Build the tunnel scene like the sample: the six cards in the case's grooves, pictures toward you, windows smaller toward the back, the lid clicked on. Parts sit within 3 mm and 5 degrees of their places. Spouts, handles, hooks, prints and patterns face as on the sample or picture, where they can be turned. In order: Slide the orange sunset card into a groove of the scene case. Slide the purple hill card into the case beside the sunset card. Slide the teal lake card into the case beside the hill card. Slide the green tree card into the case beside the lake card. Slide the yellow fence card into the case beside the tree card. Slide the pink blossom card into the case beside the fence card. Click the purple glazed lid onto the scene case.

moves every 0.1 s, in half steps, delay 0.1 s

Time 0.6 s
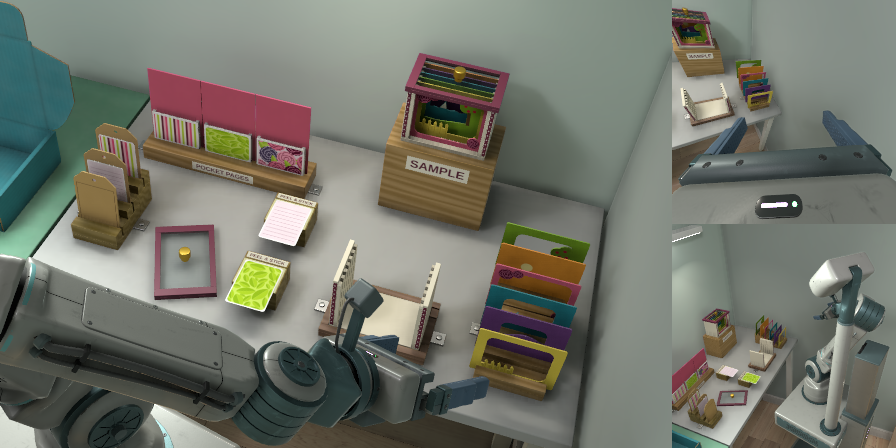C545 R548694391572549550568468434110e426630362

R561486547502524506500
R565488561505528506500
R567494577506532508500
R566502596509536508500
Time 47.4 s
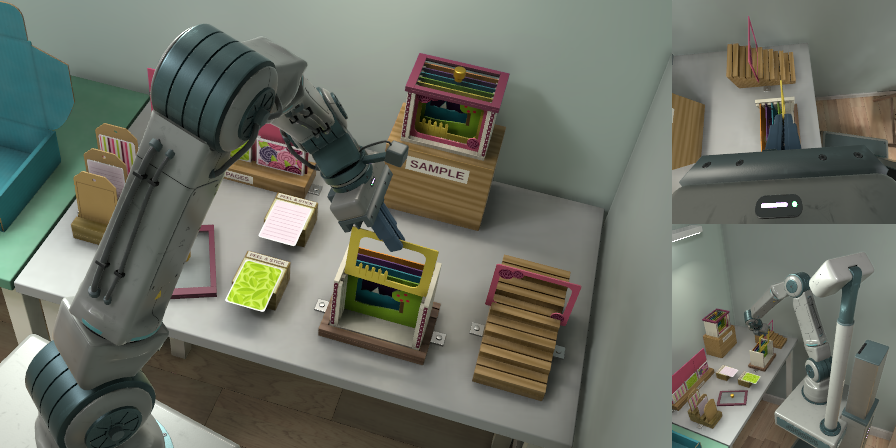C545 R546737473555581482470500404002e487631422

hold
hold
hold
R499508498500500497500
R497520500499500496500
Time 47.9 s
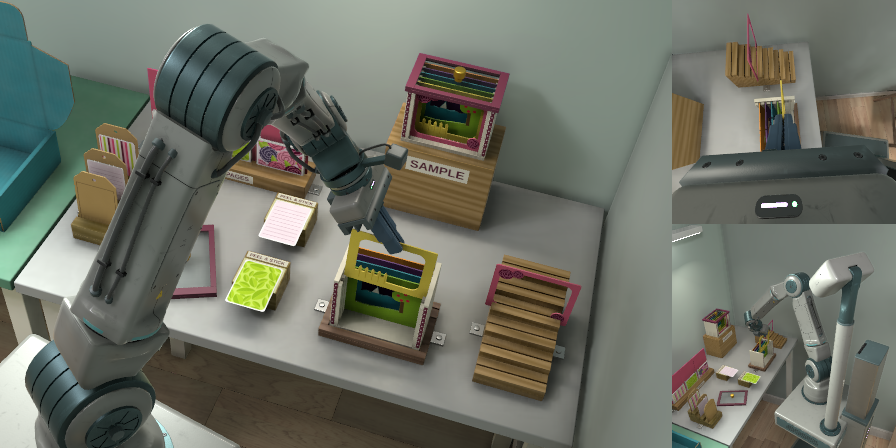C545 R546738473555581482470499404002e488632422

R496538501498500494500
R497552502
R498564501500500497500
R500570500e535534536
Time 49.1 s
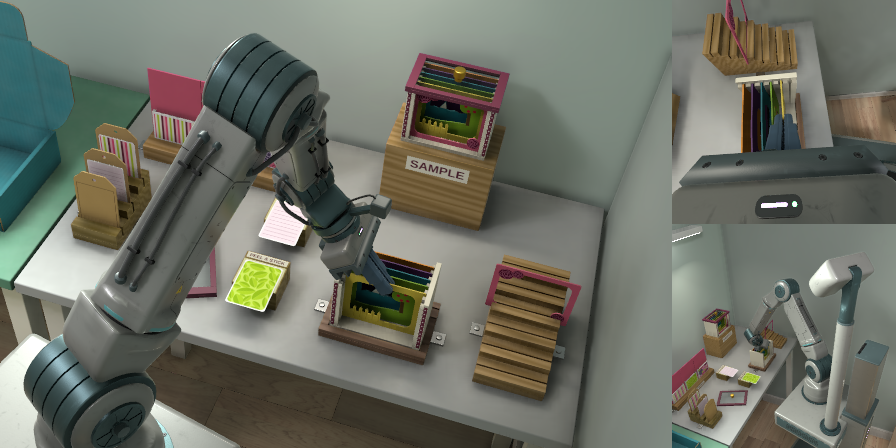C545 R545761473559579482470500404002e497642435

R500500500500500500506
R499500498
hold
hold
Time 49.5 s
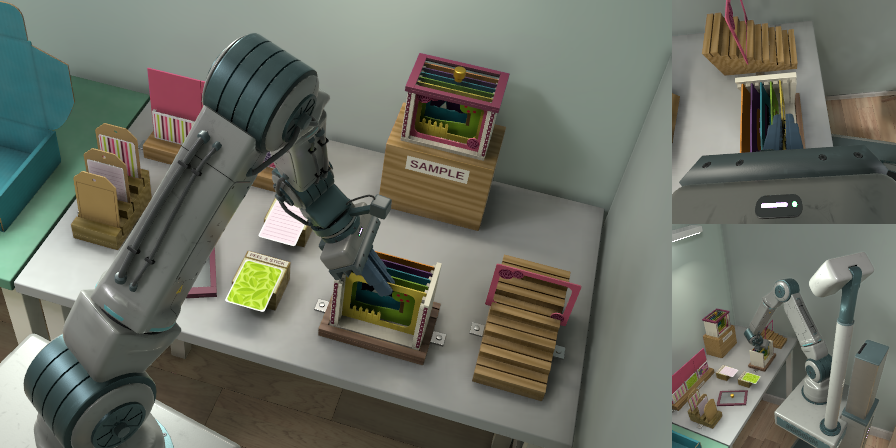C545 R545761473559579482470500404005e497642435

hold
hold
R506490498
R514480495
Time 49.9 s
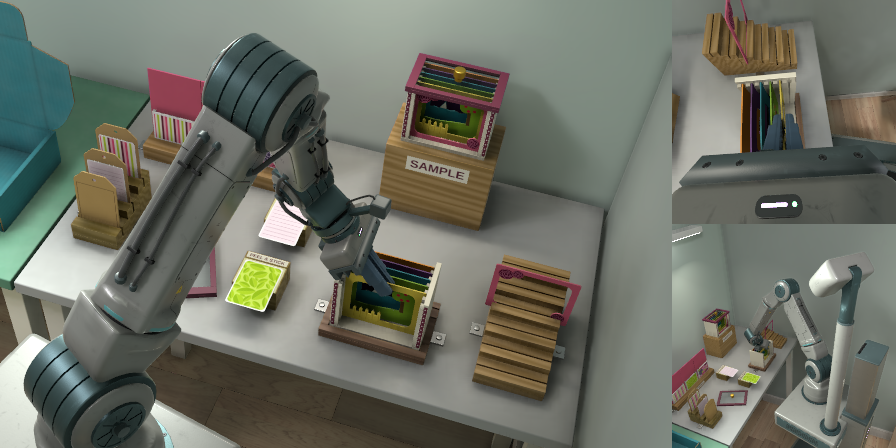C545 R545761473559579482470500404005e497642435

R521470494
R530464493500500500508
R546460490
R561460491499500498500
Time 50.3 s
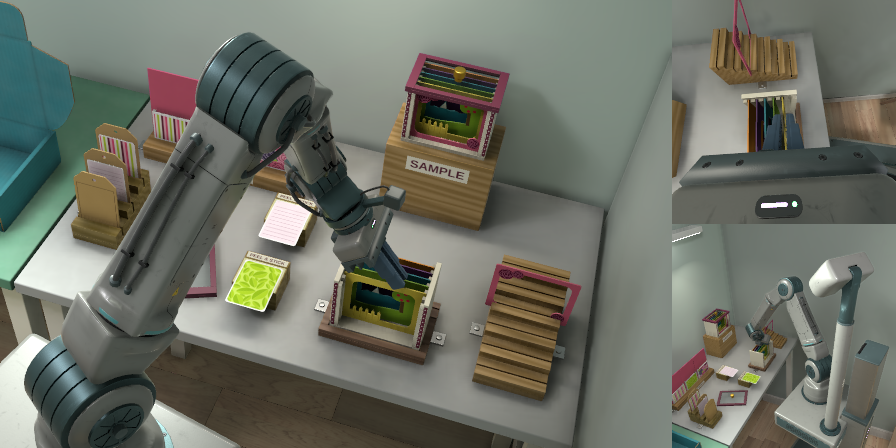C545 R550755471559579482471500404013e496640431

R578466503500502497500
R593474520502500496500
R599482530501500494500
R600486532501500494500
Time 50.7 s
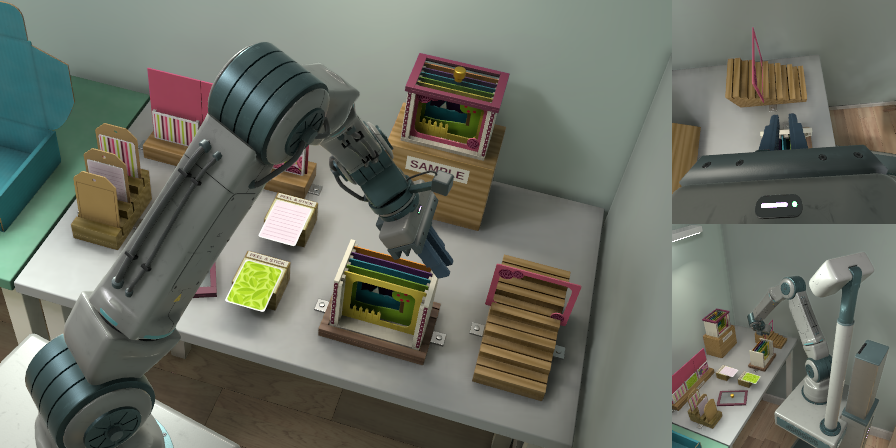C545 R568748473560578482470501405013e500640428

R601490523502500493500e549538505
R601494513
R593498500
R580500492
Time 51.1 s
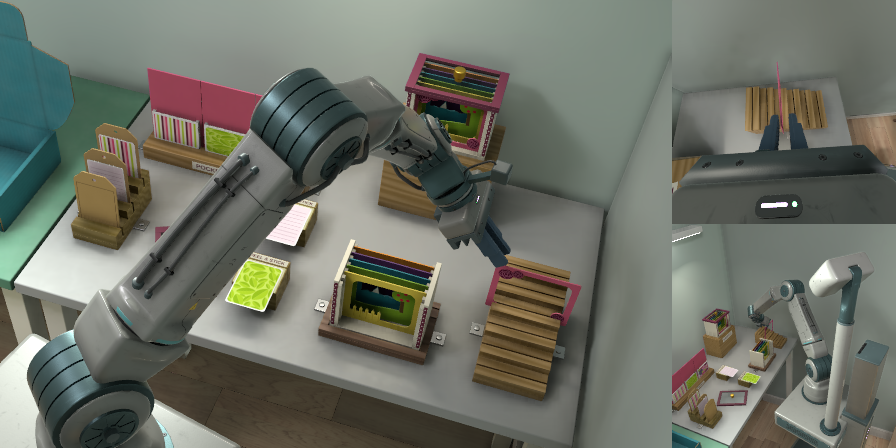C545 R589746477562576482470503405013e510648430

R556502490
R534502492
R515500496500498497500
hold
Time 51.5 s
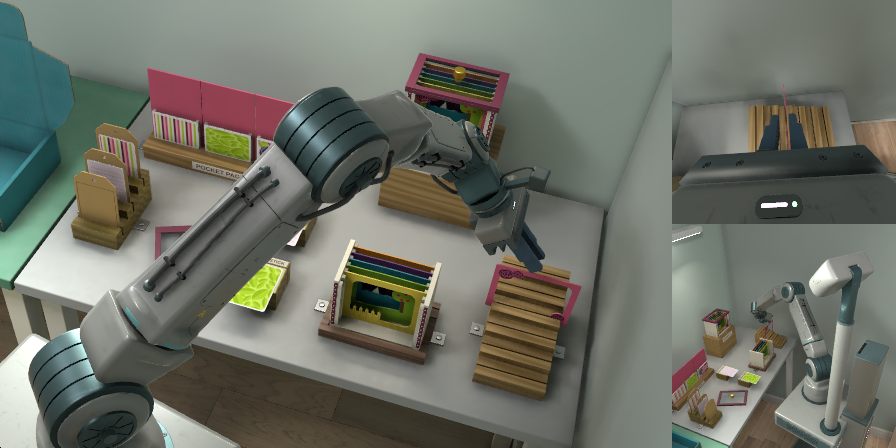C545 R600746475563576483470503405013e516653429

hold
hold
hold
R503506498
R509516496
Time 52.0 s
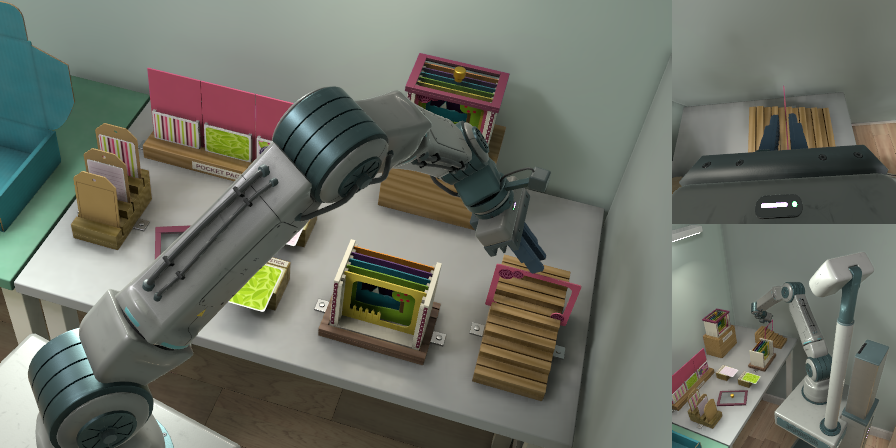C545 R600746475563575483471503404013e516653429

R514526495
R513532497
R509528498
R504522499
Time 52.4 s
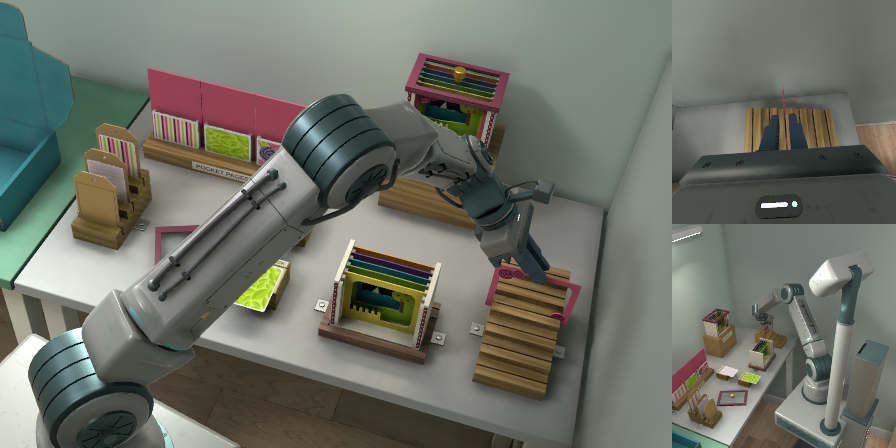C545 R603752474563575483471503404013e518656430

R502512499
hold
R498500501
R498498501501500502487
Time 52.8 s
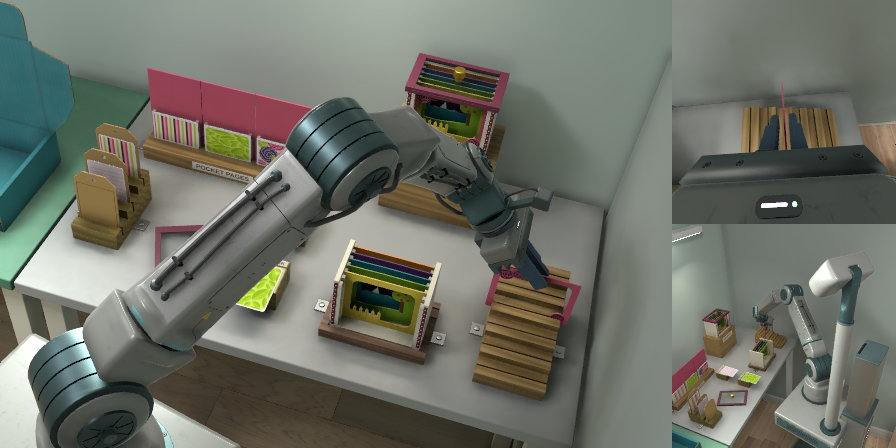C545 R603755474564575483471503404013e519658431

hold
hold
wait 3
R500490500
R499476498
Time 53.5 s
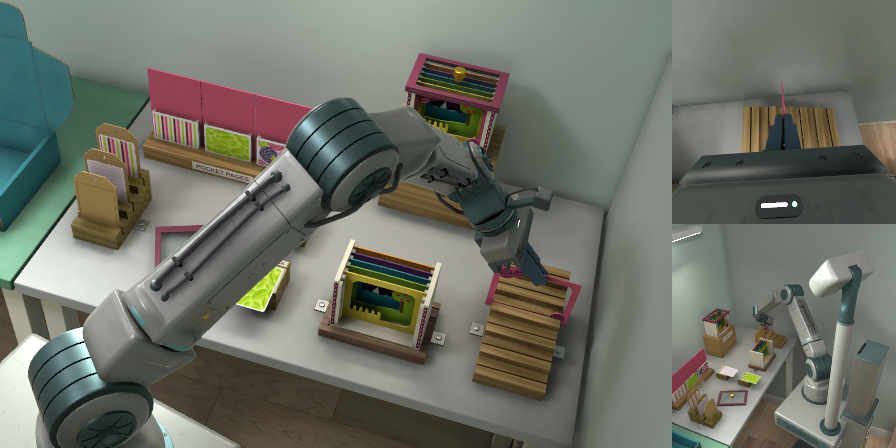C545 R603754474563576484471503404001e519657431

R494460499
R488450501
R476436508
R460426510
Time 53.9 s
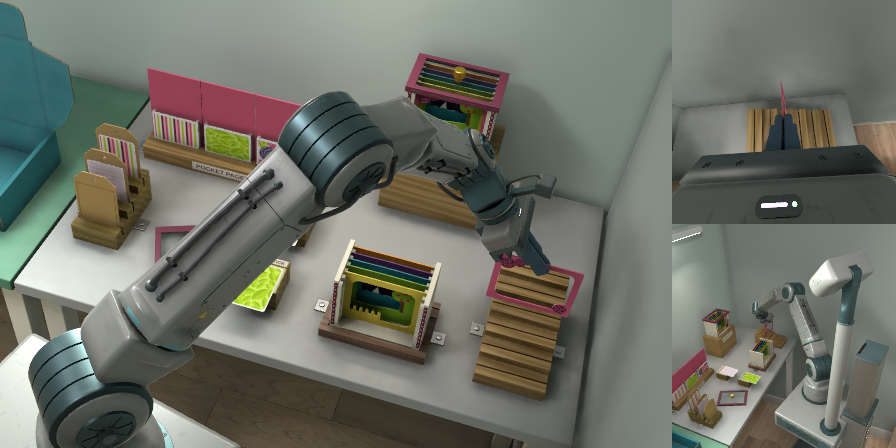C545 R602747474563576484471503404001e517653428

R438428507
R421438502498500501500
R408460492498502504500
R401482485498502504500
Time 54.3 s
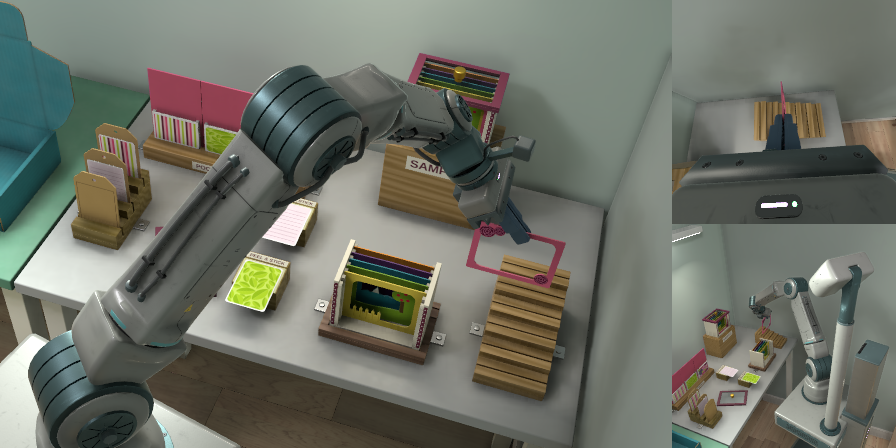C545 R589732476563576484471503404001e506643425

R397496481498500504500
R397500481499500506500
R396500479499500506500
R399500479499502506500
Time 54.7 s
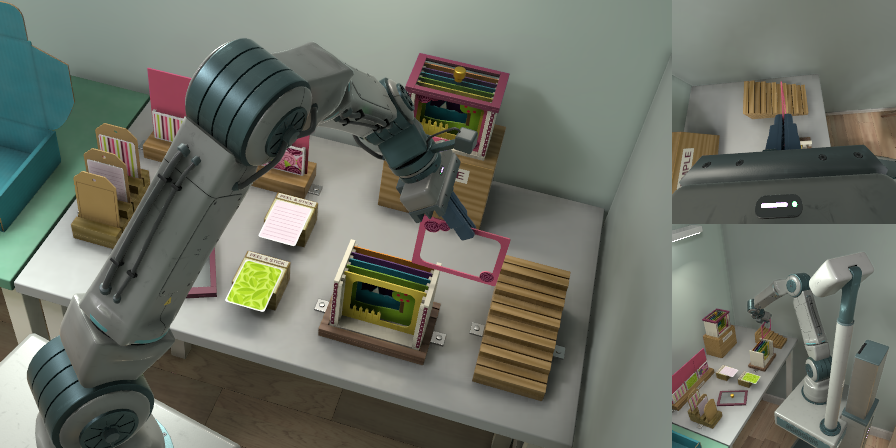C545 R568729473561578483471502404001e494634421

R409504484498502504500
R426508489498500504500
R452514496
R473514501
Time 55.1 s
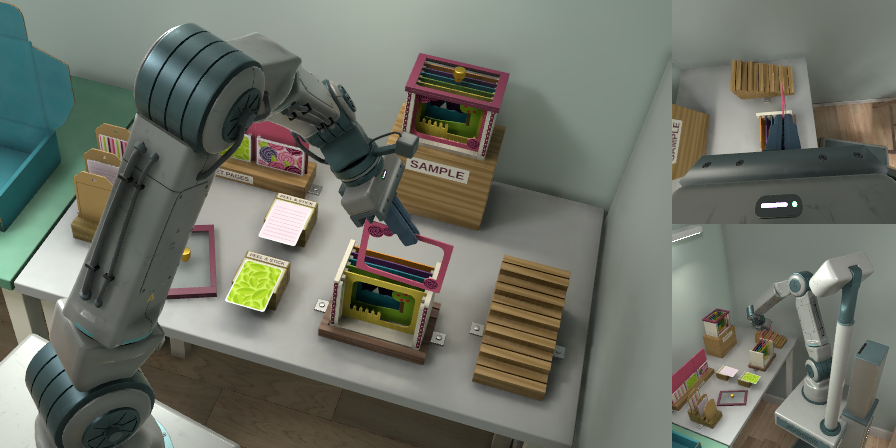C545 R548730469558579482470500404001e484628418

R488512501
hold
R500500500
hold
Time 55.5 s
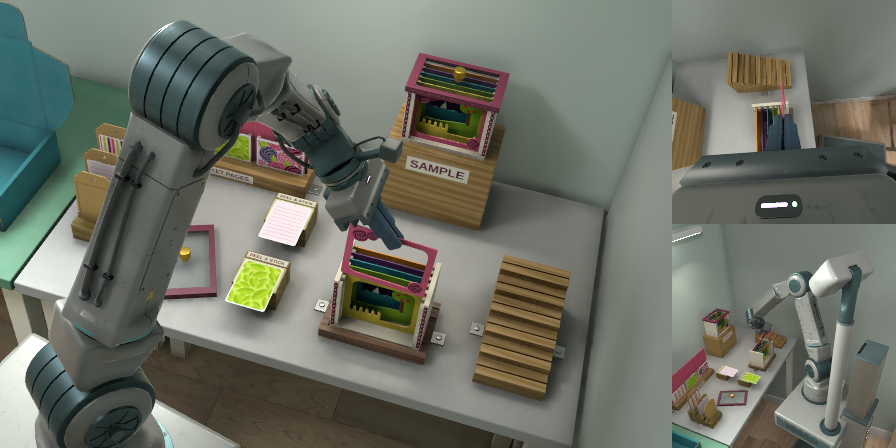C545 R545732469558579482470500404001e483628418

hold
R500502500
R500506500503500500500
R501510502
R503512500504500499500
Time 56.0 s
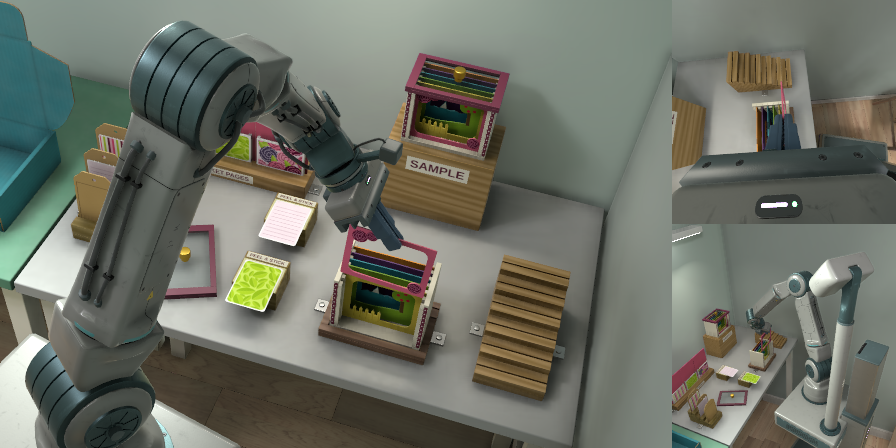C545 R545733469558580483470501404001e483629419

R500510500503500498500e510504500
R500508500499500496500e508504501
R502508499
R500512500
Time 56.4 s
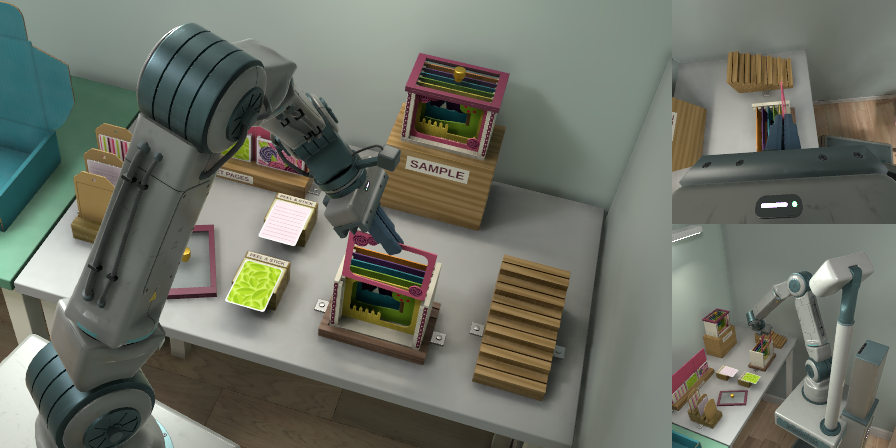C545 R545735469559579483470502404001e485629419

R500512500
R500512500
R500508500
hold
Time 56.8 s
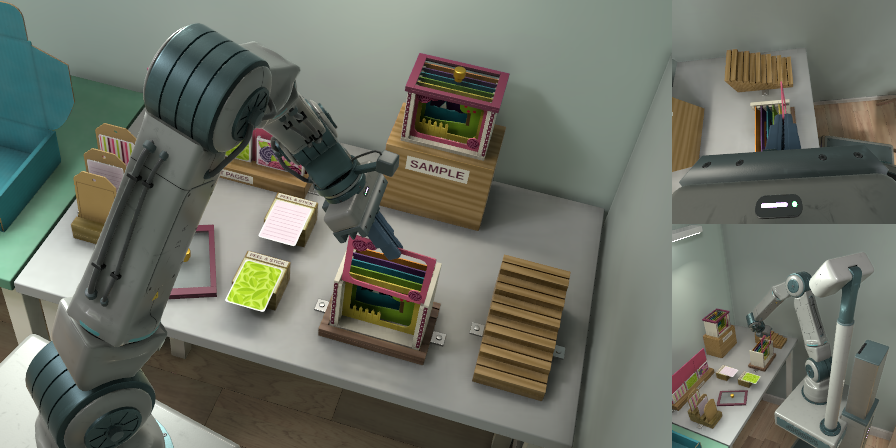C545 R545738469560579483470502404001e486630420

R500500500
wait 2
R498510501500500497500
R496520501499500496500
R496536501499500496500
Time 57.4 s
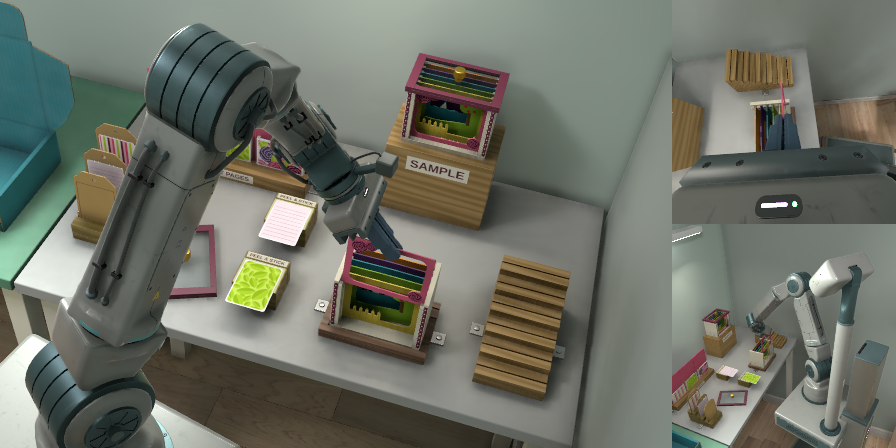C545 R545739469560578483471502404001e486631421

R496552501499500496500
R497564500
R498570501
R500560500
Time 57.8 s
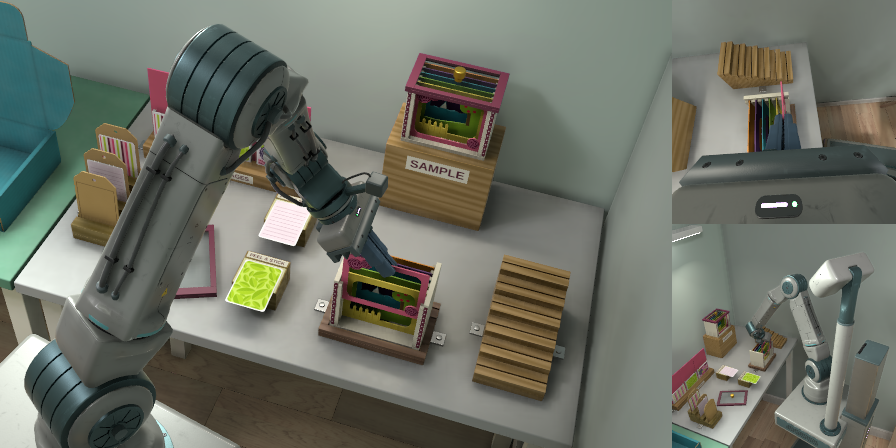C545 R544749470562576483471502404001e491635427

R500548500
R500532500
R500522500
R500510500
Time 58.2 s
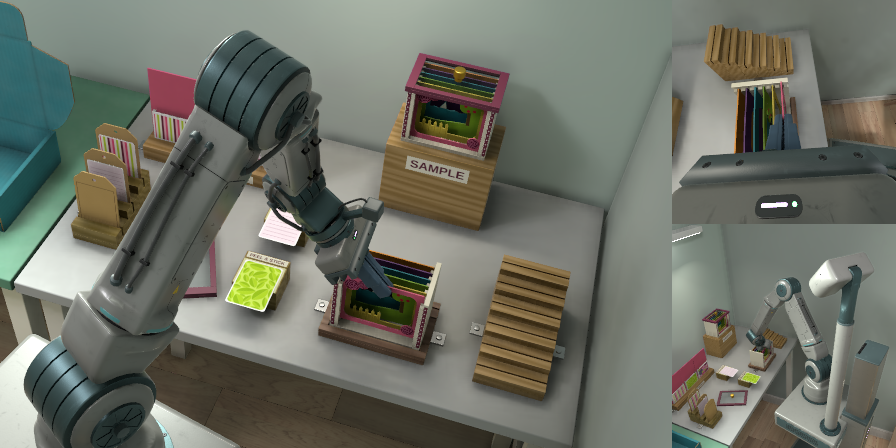C545 R544760470563576483471502404001e496641434

hold
hold
R499500498500500500510
R499500498500500500507
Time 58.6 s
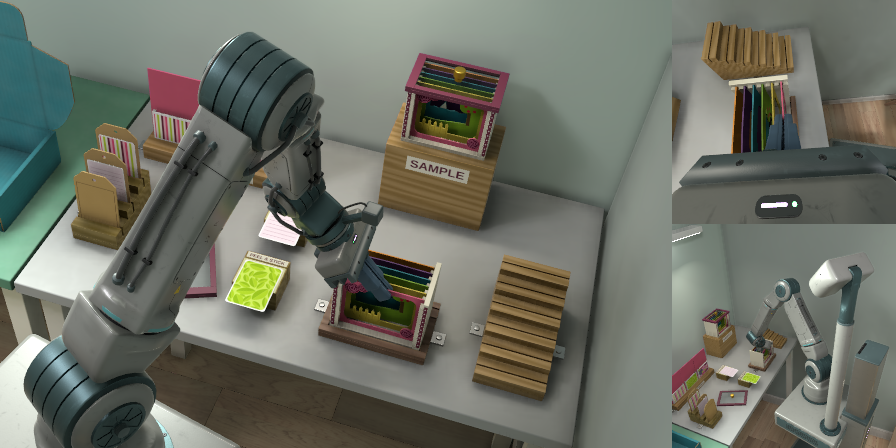C545 R544761470563576483471503404001e496641435

hold
hold
hold
hold
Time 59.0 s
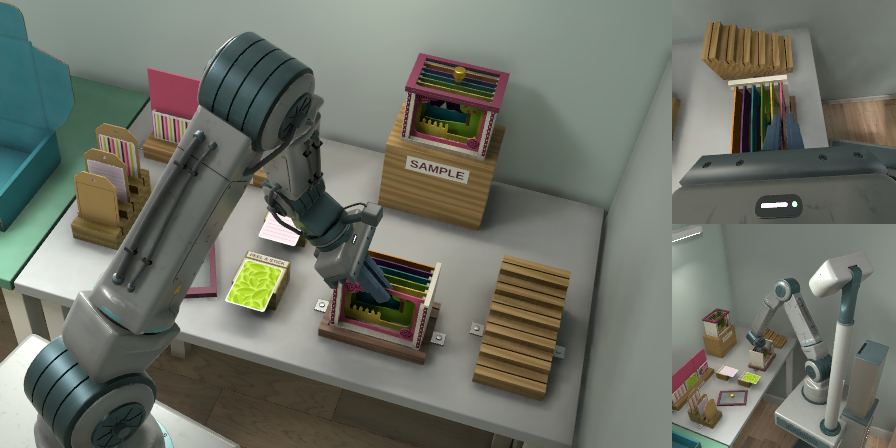C545 R544761470563576483471503404007e496641435

R494490502
R485478504
R475468507
R464462510500498500506
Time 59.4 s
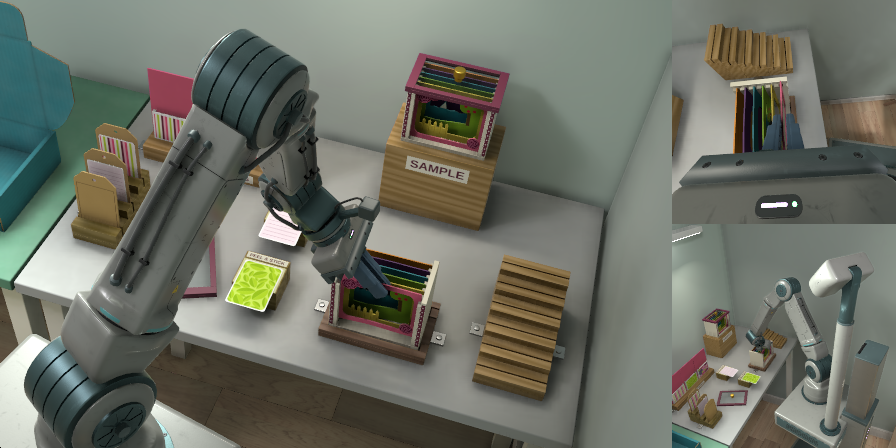C545 R542758470563576483470503404007e495640434

R448460517500494500500
R433462524498488501525e463476485
R426478529498478501500e469480489
R429494529498468501500
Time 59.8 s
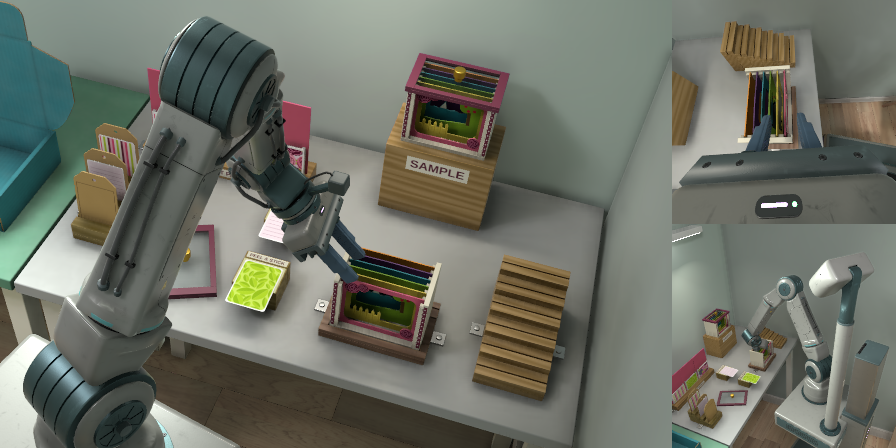C545 R530750474564576487477502403036e487635431

R431502528497464502500
R433504528498464504500
R436506529500464503500
R436508529498462501500
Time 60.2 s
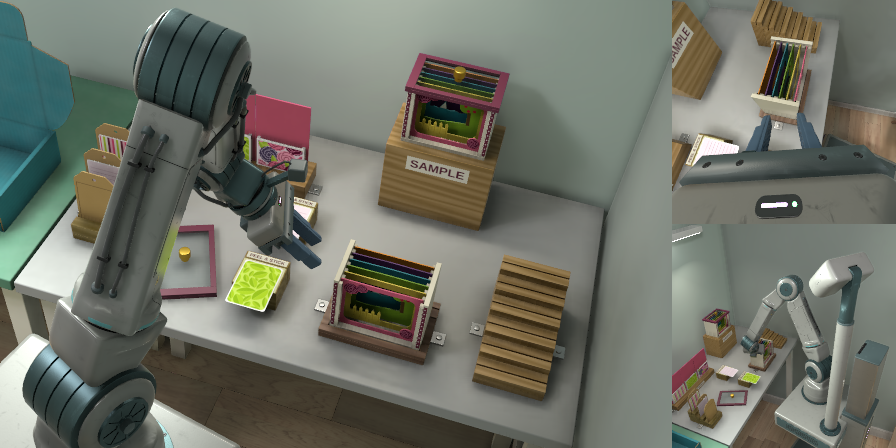C545 R515750481564577503503501400036e481632430

R433508528498462501500
R433506528498464504500
R433504528498464504500
R433506528498462501500
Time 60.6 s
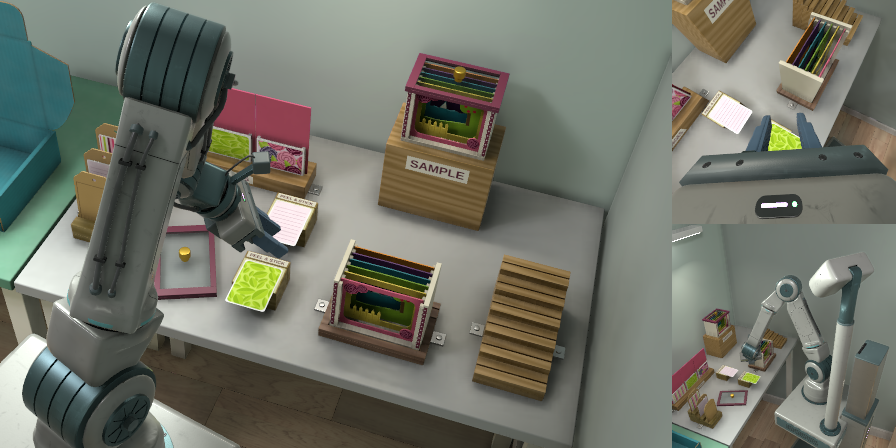C545 R501752487560578519530500405036e477631431

R432506527498462501500
R432506527500464503500e494500505
R432506527500464503500e498502507
R434508525497464502500
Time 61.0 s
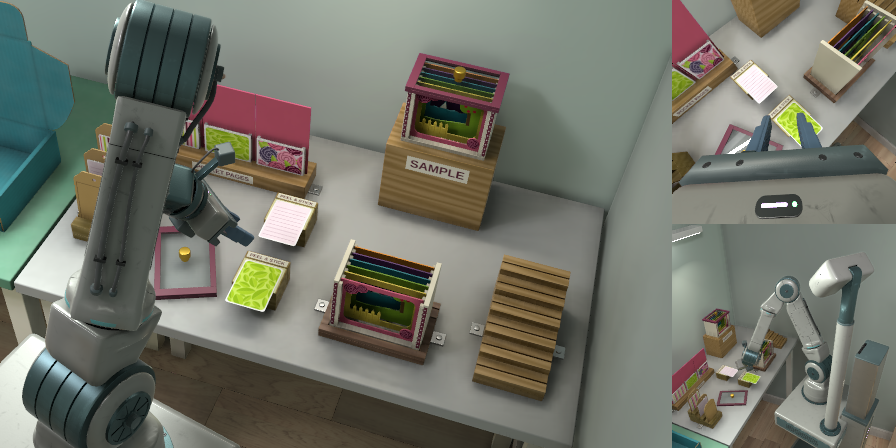C545 R487753493552579534556499417036e474631432

R432508527497462502500
R432508527500462503500
R439514526500464503500
R447526526498464501500
